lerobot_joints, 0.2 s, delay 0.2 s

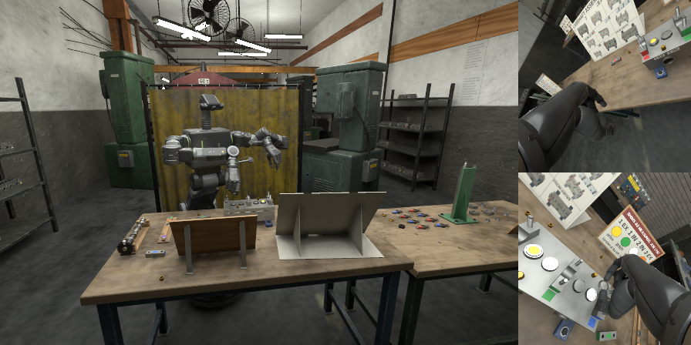R joints 92 21 -92 96 53 -96 93, 528 -73 153, -4 -10 -99, 94 -35 0, 10, tips 17 29 107, 18 63 109, 6 45 64, -10 42 57, -22 41 52. L joints 74 65 -57 135 58 -98 56, 402 271 226, 0 17 -99, -100 0 0, 25, tips 15 -19 125, 15 -74 126, 7 -44 74, -10 -40 66, -22 -39 60. Torso joints 289. Base. Camera 1598 -623 590, -81 53 -26, 55 84 -1
{"right_j1.pos": 91.6, "right_j2.pos": 20.8, "right_j3.pos": -92.2, "right_j4.pos": 96.2, "right_j5.pos": 52.6, "right_j6.pos": -96.4, "right_j7.pos": 92.9, "right_grip.pos": 11, "right_thumb_x.pos": 16.7, "right_thumb_y.pos": 28.7, "right_thumb_z.pos": 106.7, "right_index_x.pos": 17.9, "right_index_y.pos": 63.3, "right_index_z.pos": 108.8, "right_middle_x.pos": 6.5, "right_middle_y.pos": 44.5, "right_middle_z.pos": 64.4, "right_ring_x.pos": -9.9, "right_ring_y.pos": 42.3, "right_ring_z.pos": 57.4, "right_little_x.pos": -21.8, "right_little_y.pos": 41.1, "right_little_z.pos": 52.2, "left_j1.pos": 74.1, "left_j2.pos": 65.1, "left_j3.pos": -56.7, "left_j4.pos": 134.8, "left_j5.pos": 58.2, "left_j6.pos": -97.8, "left_j7.pos": 56.4, "left_grip.pos": 26, "left_thumb_x.pos": 14.7, "left_thumb_y.pos": -18.8, "left_thumb_z.pos": 124.5, "left_index_x.pos": 15.2, "left_index_y.pos": -73.9, "left_index_z.pos": 125.6, "left_middle_x.pos": 6.7, "left_middle_y.pos": -44.0, "left_middle_z.pos": 73.9, "left_ring_x.pos": -9.8, "left_ring_y.pos": -40.5, "left_ring_z.pos": 66.2, "left_little_x.pos": -21.5, "left_little_y.pos": -38.8, "left_little_z.pos": 59.5, "t1.pos": 289.3, "forward.pos": 0.0, "left.pos": 0.0, "turn_left.pos": 0.0}

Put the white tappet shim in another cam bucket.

{"right_j1.pos": 87.5, "right_j2.pos": 14.2, "right_j3.pos": -93.7, "right_j4.pos": 89.4, "right_j5.pos": 49.8, "right_j6.pos": -97.0, "right_j7.pos": 97.9, "right_grip.pos": 0, "right_thumb_x.pos": 15.9, "right_thumb_y.pos": 30.8, "right_thumb_z.pos": 104.8, "right_index_x.pos": 18.8, "right_index_y.pos": 57.7, "right_index_z.pos": 106.5, "right_middle_x.pos": 6.5, "right_middle_y.pos": 44.6, "right_middle_z.pos": 64.5, "right_ring_x.pos": -10.2, "right_ring_y.pos": 41.7, "right_ring_z.pos": 57.8, "right_little_x.pos": -21.3, "right_little_y.pos": 40.7, "right_little_z.pos": 52.4, "left_j1.pos": 74.3, "left_j2.pos": 65.0, "left_j3.pos": -56.6, "left_j4.pos": 134.9, "left_j5.pos": 58.3, "left_j6.pos": -98.0, "left_j7.pos": 56.5, "left_grip.pos": 26, "left_thumb_x.pos": 14.8, "left_thumb_y.pos": -18.8, "left_thumb_z.pos": 124.5, "left_index_x.pos": 15.2, "left_index_y.pos": -73.9, "left_index_z.pos": 125.6, "left_middle_x.pos": 6.7, "left_middle_y.pos": -44.0, "left_middle_z.pos": 74.1, "left_ring_x.pos": -9.9, "left_ring_y.pos": -40.5, "left_ring_z.pos": 66.2, "left_little_x.pos": -21.3, "left_little_y.pos": -38.8, "left_little_z.pos": 59.6, "t1.pos": 289.0, "forward.pos": 0.0, "left.pos": 0.1, "turn_left.pos": 0.0}
